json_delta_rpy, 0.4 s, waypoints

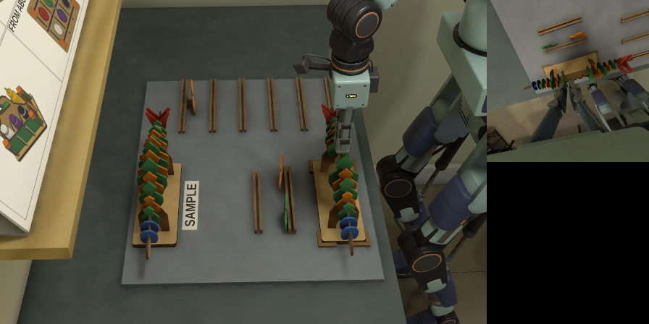R 402 261 211, -3 -1 -100, -10 -99 1, 8. Base. Camera 672 1150 1097, -6 -69 -72, -99 10 -1

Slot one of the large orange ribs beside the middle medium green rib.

{"arm": {"position": {"x": 81.0, "y": -101.4, "z": -1.7}, "rotation": {"roll": 0.1, "pitch": -0.7, "yaw": -23.7}, "grip": 0.07}}
